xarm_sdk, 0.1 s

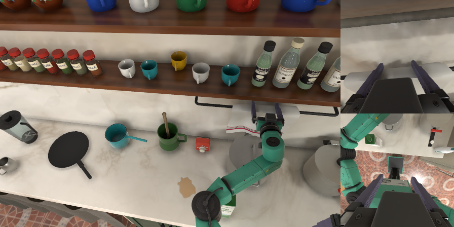R 271 -21 1508, 0 0 -100, 0 -100 0, 80. L 744 70 1374, 98 0 -20, 0 -100 0, 80. Camera 140 282 2076, 58 19 -79, 18 -98 -10
right.set_servo_cartesian([270.9, -20.9, 1507.7, -179.9, 0.1, -0.1])
right.set_gripper_position(850)
left.set_servo_cartesian([743.6, 69.5, 1373.9, 179.4, -78.3, 0.3])
left.set_gripper_position(850)

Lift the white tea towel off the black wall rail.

right.set_servo_cartesian([270.2, -20.8, 1507.9, -179.9, 0.0, -0.1])
left.set_servo_cartesian([723.4, 70.0, 1375.0, 179.7, -78.1, 0.1])
